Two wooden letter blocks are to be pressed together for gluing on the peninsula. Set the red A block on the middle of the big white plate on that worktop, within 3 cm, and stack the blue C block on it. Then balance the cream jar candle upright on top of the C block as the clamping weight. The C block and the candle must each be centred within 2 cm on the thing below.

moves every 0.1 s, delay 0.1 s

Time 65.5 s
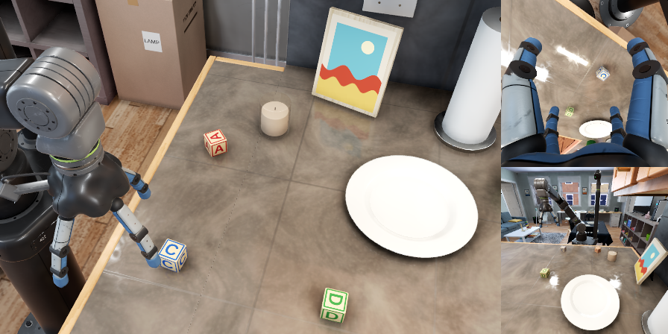C548 R450651352500600500552500585150t500414647i586500647m500586647r414500647e368618381

hold
R501501504499499501500t500506500i494500500m500494500r506500500
R503503510497496502500t500512500i489500500m500489500r511500500
R506506520494492503500i489500500m500489500r511500500
R509509529491488504500t500509499i490500499m500490499r510500499
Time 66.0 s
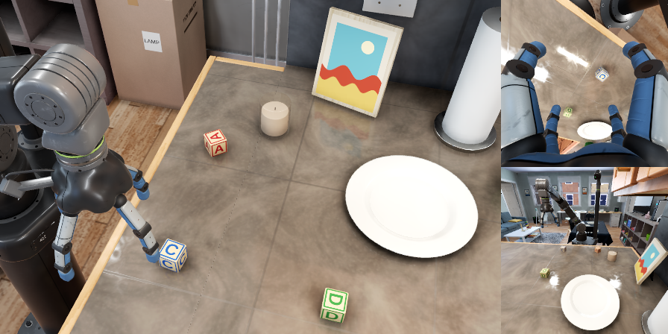C548 R450652355498600498549503587139t500423647i578500647m500578647r422500647e368618382

R511511536489485505500t500506500i489500500m500489500r511500500
R512512540488483506500t500506500i489500500m500489500r511500500
R512513542488483507500t500506500i488500500m500488500r512500500
R512513543488483507500t500506500i489500500m500489500r511500500e510492516
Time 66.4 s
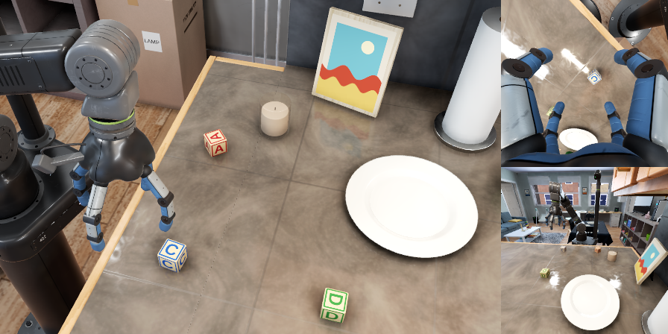C548 R454656367494598483531518593118t500431647i565500647m500565647r435500647e369614387

R512513542488483507500t500507500i489500500m500489500r511500500e512493515
R513513542487483506500t500508500i495500500m500495500r505500500e513493516
R513513542487483506500t500509500i495500500m500495500r505500500
R512513542488483506500t500509500i497500500m500497500r503500500
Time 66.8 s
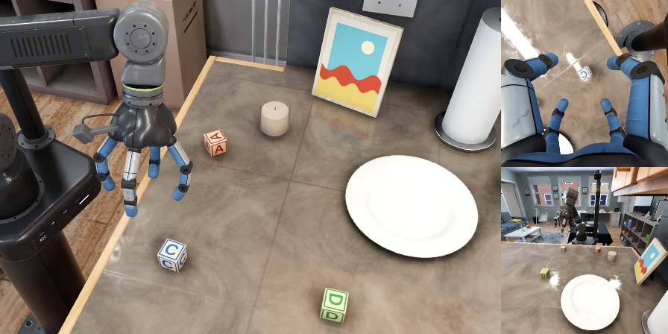C548 R459661384491592463506537593097t500441647i554500647m500554647r446500647e374610395

R511513542488483507500t500499500i495500500m500495500r505500500
R511513542488483507500t500509499i481500497m500481497r519500497
R512513543487483506500t500503500i499500500m500499500r501500500
R512513542488483506500t500511499i490500499m500490499r510500499
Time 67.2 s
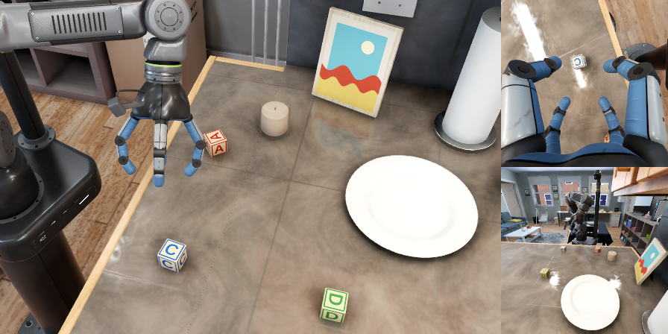C548 R463665398492586449485549586081t500447646i544500646m500544646r456500646e379609401

R512514542488483506500t500499500i509500501m500509501r491500501e526503513
R511514541488483507500e529506511
R511514542487483507500e532508511
R511514542487483506500e531507516
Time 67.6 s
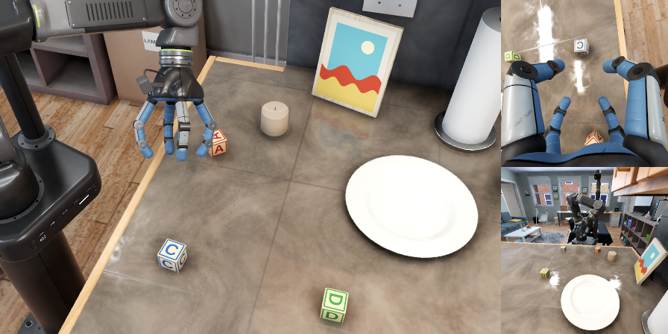C548 R467670413498576435463560571084t500449646i549500647m500549647r451500647e389609407

R512514542488483506500e528506523
R511514541488483506500e524504530
R511514542488482507500e522504533
R511514542488482507500e521506533
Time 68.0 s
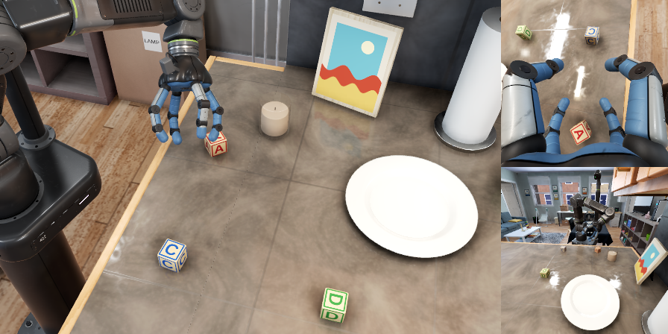C548 R472675428508564424444566550087t500448646i551500647m500551647r449500647e400612415

R511513542488482507500e520507534
R511513541488483506500e518508535
R510513540488483506500e515508535
R510513538488484506500e514509533
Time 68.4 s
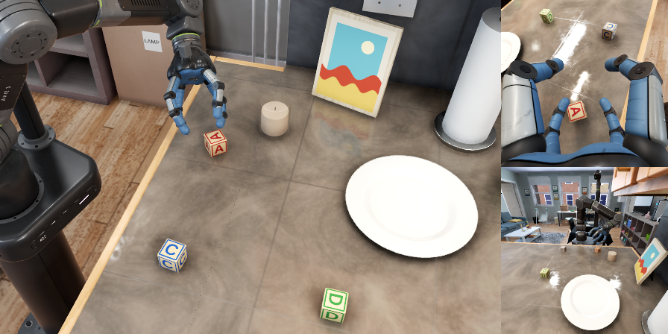C548 R476679443520553418430566525087t500448646i551500647m500551647r449500647e407614427

R508511532490486505500e511509526
R507508524493490503500e508507519
R504505514496494502500e504504511
R502502507
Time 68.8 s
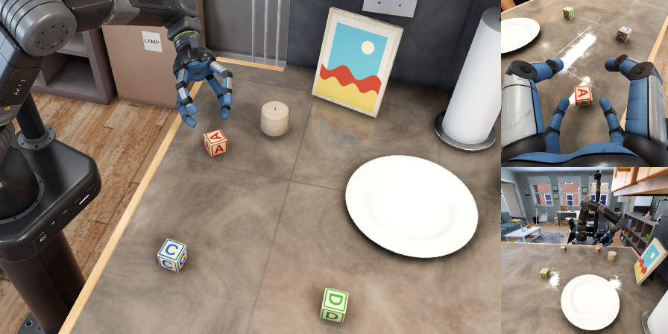C548 R479683454531544416424564506087t500448646i551500647m500551647r449500647e412617438

hold
hold
R500501499
R501507495
R503515491
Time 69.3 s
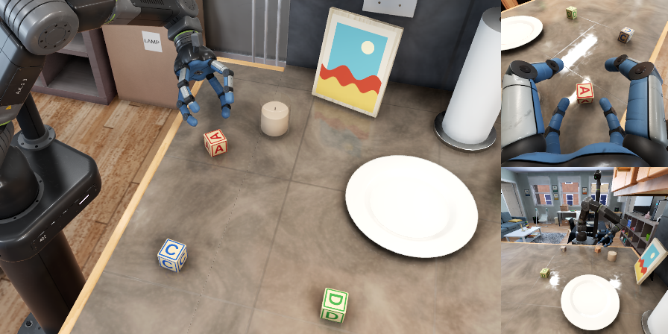C548 R480683455532544416423564504087t500448646i551500647m500551647r449500647e412618439

R505523486
R506527484
R506524485
R504519489
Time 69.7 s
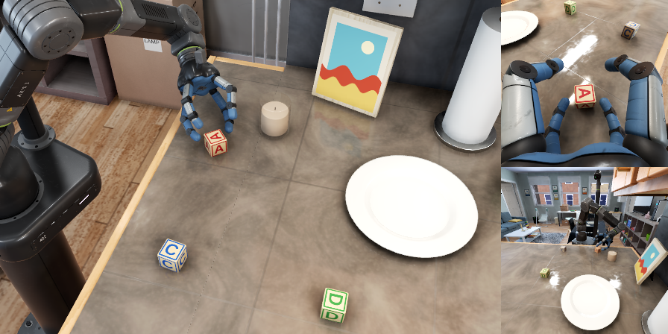C548 R482692449532544416423564504087t500448646i551500647m500551647r449500647e414619438

R502510494
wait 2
Rt500503500i497500500m500497500r503500500
Rt500508500i492500500m500492500r508500500
Rt500512500i488500500m500488500r512500500
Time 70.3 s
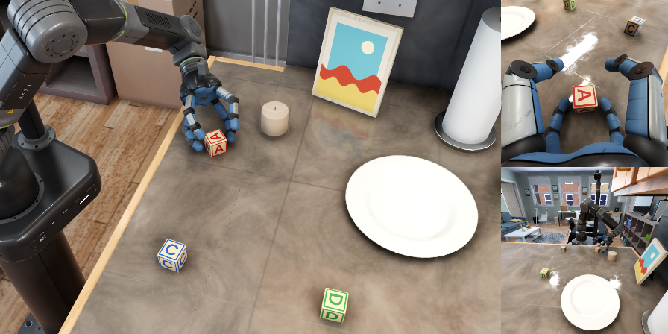C548 R482695447532544416423564504086t500449646i551500647m500551647r449500647e416621437

Rt500512500i488500500m500488500r512500500
Rt500502499i496500499m500496499r504500499
Rt500510498i485500496m500485496r515500496
Rt500504500i496500500m500496500r504500500
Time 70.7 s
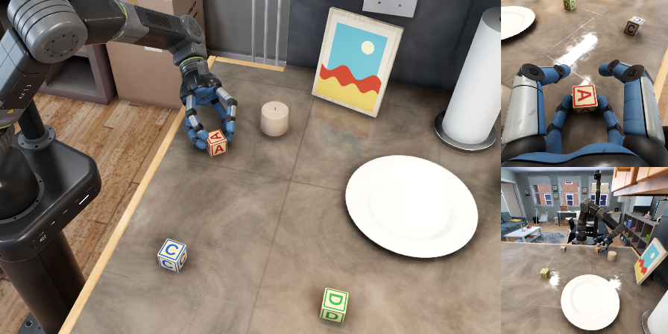C548 R482695447532544416423564504062t500461646i539500647m500539647r461500647e416621437

Rt500507499i490500498m500489498r511500498
Rt500512496i483500494m498480493r520502493
Rt500515494i477500490m498474489r526502489
Rt500496502i507500503m496503502r497504502
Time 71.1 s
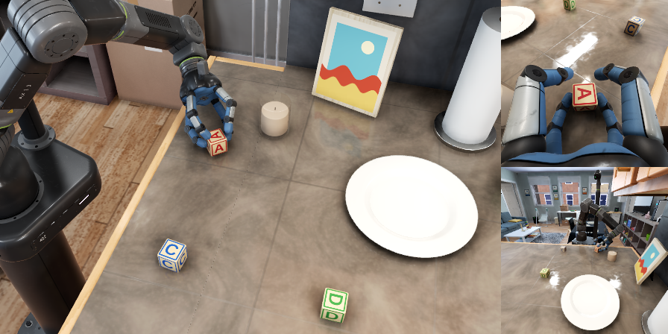C548 R482695447532544416423564504048t500468645i528500644m503533645r467497645e416621437

Rm493508503r492507503
R500499500i520500508m491510504r490509504
R500494500i509500502m494505501r495506501
R500488500r498504500
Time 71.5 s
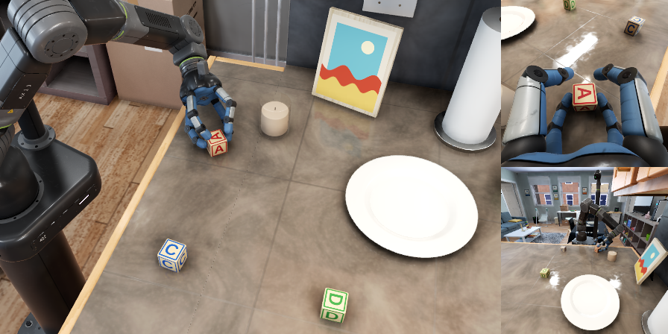C548 R482695447532544416423564504055t500466646i533500646m501537647r462499647e416621437

R500480500r500503500
R500475500m499498500r502502500
R500476500m499497500r503501500
R500481500m500496499r505500499
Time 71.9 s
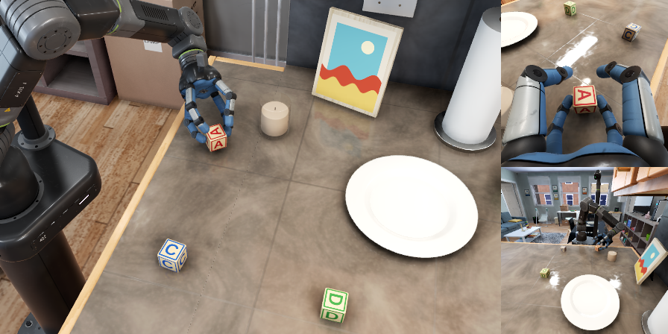C548 R482688447532544416423564504059t500465647i536500647m498540648r460502648e412617436

R500490500m500495499
Rm500495499r506499499
Rm500495499r505500499
Rm500495499r506500499
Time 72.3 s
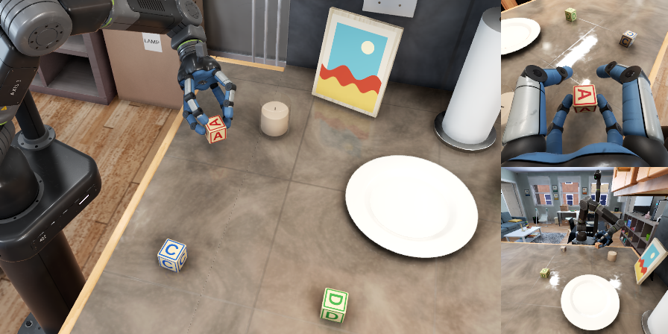C548 R482684447532544416423564504058t500465647i536500647m499538647r461501647e411616436

Rr505501498
Rm499495499r505501498
hold
hold
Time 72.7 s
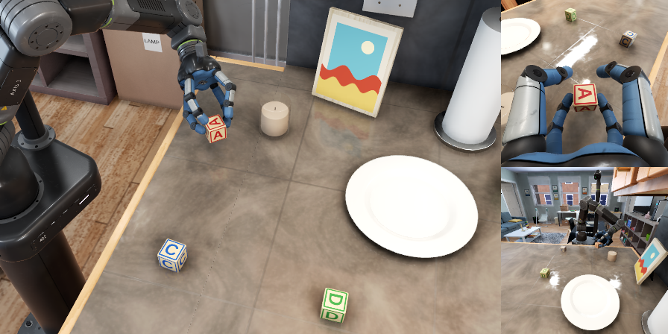C548 R482684447532544416423564504056t500465647i536500647m501537647r464499647e411616436

Rm497495498
R503498499500499500500
R510495496500497500500r504503499
R520491491500494500500
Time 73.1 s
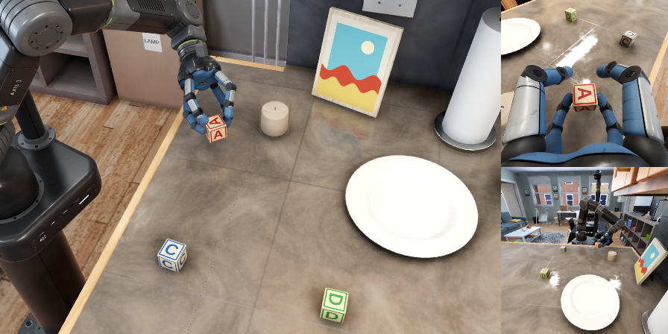C548 R483684447532544416423564504055t500465647i536500647m501536646r464499646e411616436

R532486486500490500500
R543482481500486500500m496495499r504504499
R551480478501484500500
R555480476501483500500
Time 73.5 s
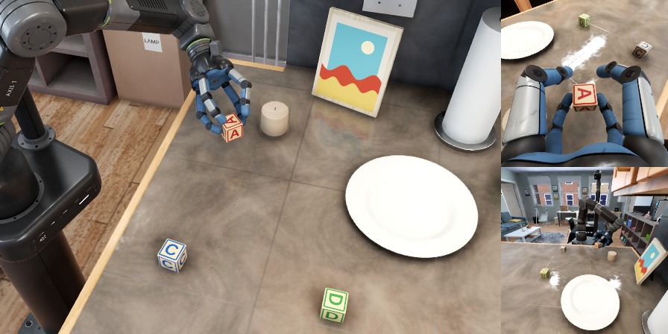C548 R493680443541544420423563495055t500465647i536500647m501536646r464499646e409615433

R556483476500482501500e500500481
R557485475500482500500m496495499r504504499
R558489475500481500500
R559492475501481500500r504505500
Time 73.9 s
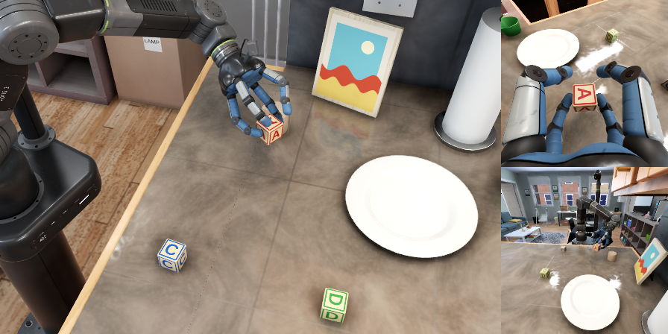C548 R514673434557545431425563479055t500465647i536500647m501536646r464499646e409615427

R559495475501481500500r505505500
R559497474501481500500
R559499474500481500500
R559501474500481500500r506504498
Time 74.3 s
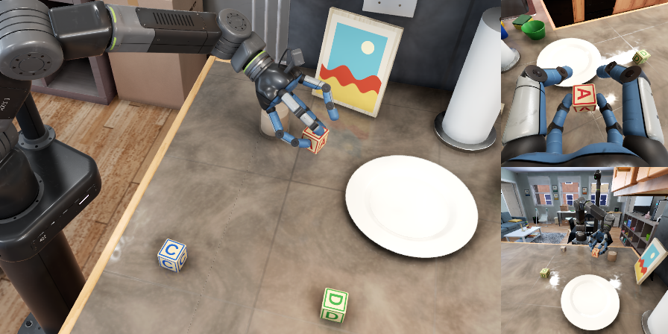C548 R536671426571546446431563463055t500465647i536500647m500536647r463500647e413618420

R559505474501481500500m496494499r507504498
R559508474501481500500
R559512475501482500500r507504498
R557516476500482500500
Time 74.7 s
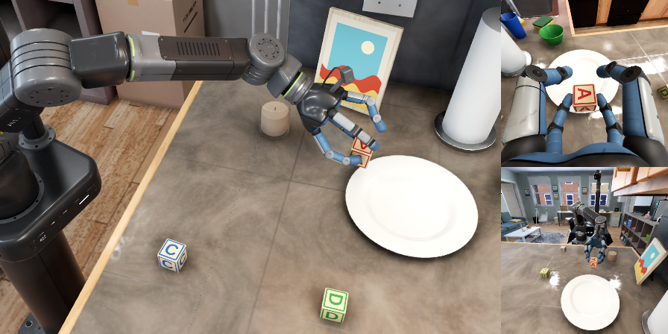C548 R558672417581547464441562448056t500465647i536500647m500537647r463500647e421628412

R552522478501484500500
R544527481501486499500
R530532487501490499500r507504497
R517535492m496493498
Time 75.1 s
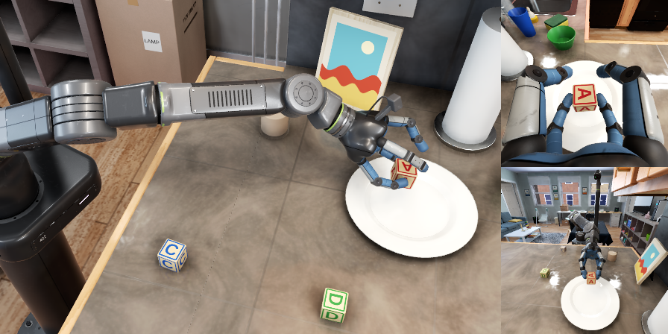C548 R578679409586548482452562438056t500465647i536500647m500537647r463500647e433647407

R507534497
R503530499
R501522501m495492498
R500514501r507504498
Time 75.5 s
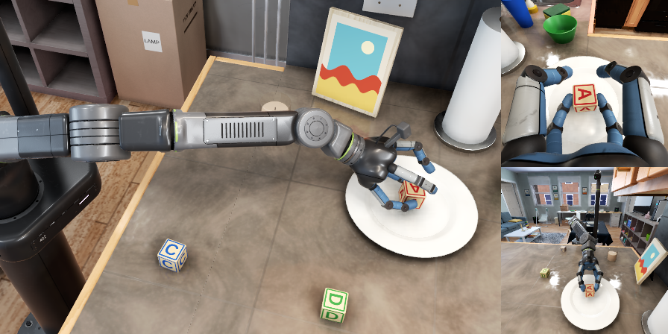C548 R582692407587547486456563436056t500465647i536500647m500537647r464500646e437656406

hold
hold
R500501499
Rr507504499
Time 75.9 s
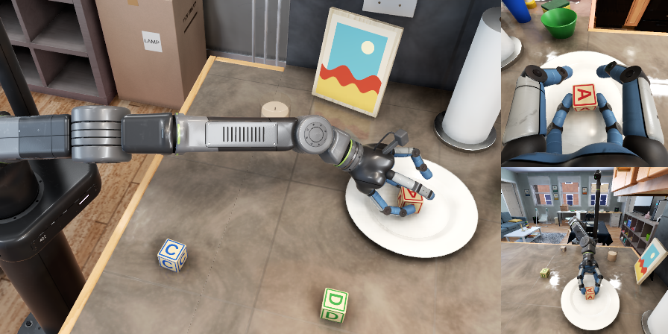C548 R582695407587547486456563436055t500465647i536500647m500536647r464499646e437656406

hold
hold
R500499500t500499500i501500500m495495498
R501498500t500497500i502500500m494497498r504506498
R502497500t500492500i507500500m494503499r498506499
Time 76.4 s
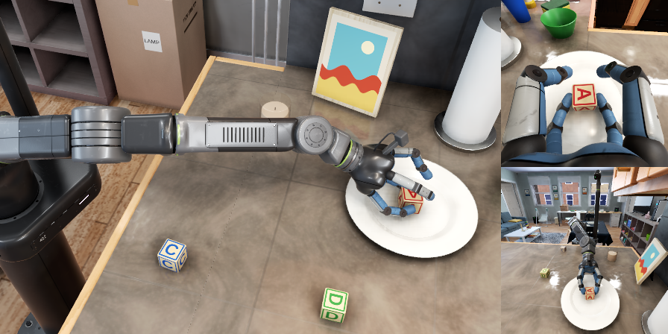C548 R582695407587547486456563436055t500464647i536500647m500536647r464499647e437656406

R502497500t500498500i502500500m495499499r502506499
R502496500t500494500i506500500m496504499r497505499
R502496500t500498500i502500500m497502499
R502496500t500492500i508500500m497508499r492502499
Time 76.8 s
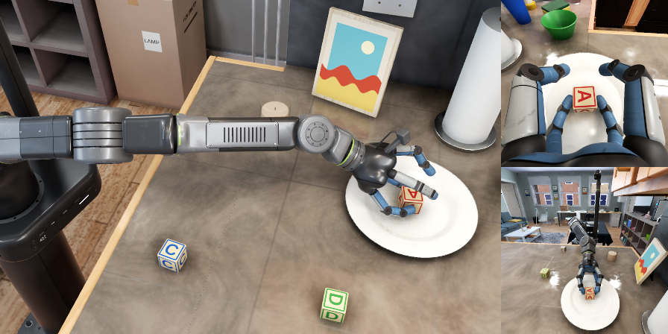C548 R583693407587547486456563436066t500458647i541500647m498540646r460503646e437657407

R501497500t500491500i509500500m499511500r489501500
R501498500m500512500r488500500
Rt500496500m503507501r493497501
Rm504502501r498496501
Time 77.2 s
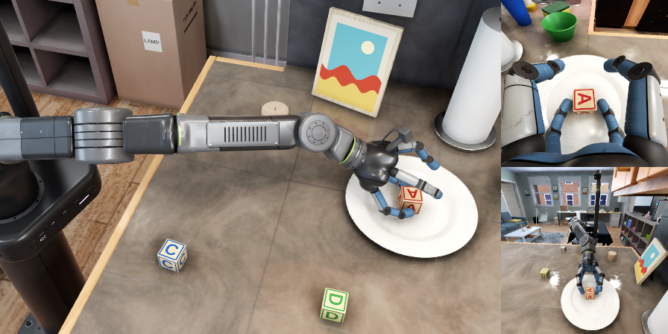C548 R583692407587547486456563436086t500449647i550500647m496551646r449504646e438657407

hold
Rr501498500
R500498500m501499500
R497490500
R494481501
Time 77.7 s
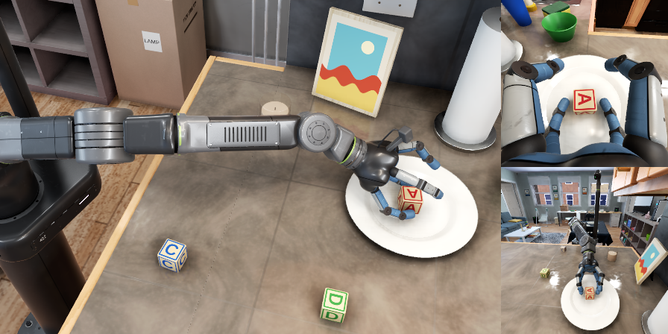C548 R584692407587547486456563436087t500449647i551500647m500552647r448500647e438657407

R485471500500502500500
R476469499500506500500t500498500i503500500m500501500r498500500
R464476495499511500500
R455490493499516500500i502500500
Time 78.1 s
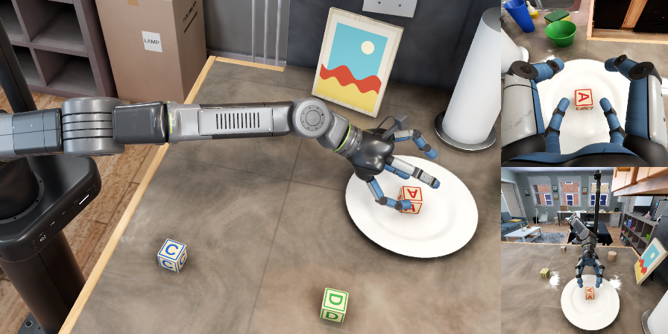C548 R579683407587547483454563437087t500449647i551500647m500552647r448500647e434649405

R447499489499520500500m500501500
R444501489500522500500
R443502488500523500500
R443502488500524500500
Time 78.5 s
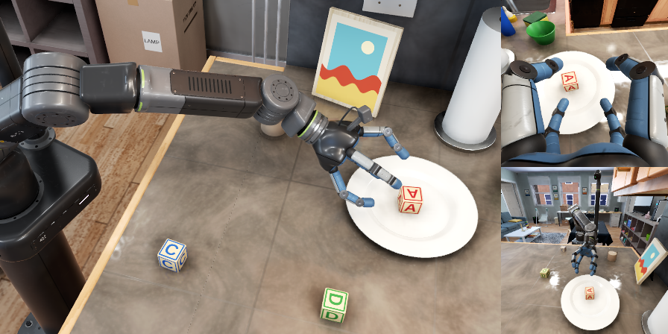C548 R561681403581546464442563448089t500447647i553500647m500553647r447500647e422631408

R443502489500524500500e479478510
R443502489500524501500
R443502489500523501500
R443502489500523501500
